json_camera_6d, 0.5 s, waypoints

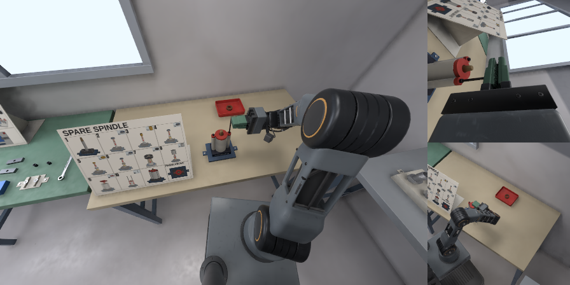R 82 -76 544, -99 8 -6, 0 -59 -81, 4. Base. Head 5 54. Camera 633, 0 -59 -81
{"arm": {"position": [0.082, -0.076, 0.544], "rotation": [0.100, 0.806, -0.583, 0.005, -0.586, -0.810], "gripper": 0.004}, "base": [0.000, 0.000, 0.000], "head": [0.090, 0.946]}

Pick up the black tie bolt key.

{"arm": {"position": [0.082, -0.076, 0.545], "rotation": [0.113, 0.804, -0.583, 0.005, -0.587, -0.809], "gripper": 0.028}, "base": [0.000, 0.000, 0.000], "head": [0.089, 0.945]}
